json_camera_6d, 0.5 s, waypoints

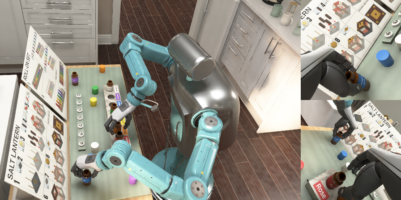R -133 122 1138, -19 74 65, -82 24 -52, 48, tips 15 15 124, 21 78 125, 4 78 125. L -239 277 1019, -20 70 68, 97 24 5, 29, tips 15 -23 125, 21 -67 126, 4 -67 125. Base. Camera 996, 13 -72 -68
{"right": {"position": [-0.133, 0.122, 1.138], "rotation": [0.540, 0.629, -0.559, -0.821, 0.245, -0.516], "gripper": 0.048, "thumb": [0.015, 0.015, 0.124], "index": [0.021, 0.078, 0.125], "middle": [0.004, 0.078, 0.125]}, "left": {"position": [-0.239, 0.277, 1.019], "rotation": [0.128, -0.670, 0.731, 0.971, 0.236, 0.046], "gripper": 0.029, "thumb": [0.015, -0.023, 0.125], "index": [0.021, -0.067, 0.126], "middle": [0.004, -0.067, 0.125]}, "base": [0.000, 0.000, 0.000]}

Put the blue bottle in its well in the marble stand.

{"right": {"position": [-0.196, 0.038, 1.189], "rotation": [0.539, 0.629, -0.560, -0.821, 0.245, -0.515], "gripper": 0.050, "thumb": [0.015, 0.014, 0.124], "index": [0.021, 0.079, 0.125], "middle": [0.004, 0.079, 0.125]}, "left": {"position": [-0.239, 0.275, 1.018], "rotation": [0.128, -0.670, 0.731, 0.971, 0.235, 0.044], "gripper": 0.012, "thumb": [0.017, -0.041, 0.120], "index": [0.020, -0.056, 0.123], "middle": [0.004, -0.062, 0.124]}, "base": [0.000, 0.000, 0.000]}
